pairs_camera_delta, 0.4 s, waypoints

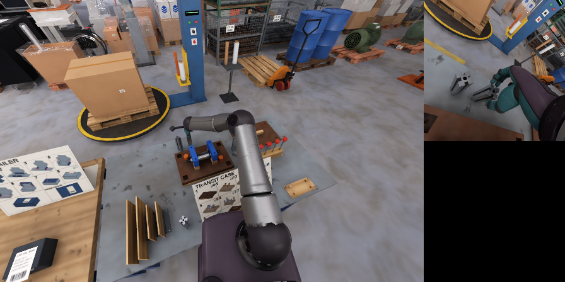R -163 -44 1027, 0 64 77, -27 -74 61, 42, tips 15 18 125, 24 75 125, 7 76 125, -10 40 66, -21 40 59. Base. Camera 1700, 0 -63 -77

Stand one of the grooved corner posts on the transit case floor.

position x=+0 y=+10 z=+12 rotation rx=+0.5 ry=+0.3 rz=+0.6 grip=-1 thumb thumb_x=+0 thumb_y=+0 thumb_z=+0 index index_x=+0 index_y=+0 index_z=+0 middle middle_x=+0 middle_y=+0 middle_z=+0 ring ring_x=+0 ring_y=+0 ring_z=+0 little little_x=+0 little_y=+0 little_z=+0 | base forward=+0 left=+0 turn_left=+0.0
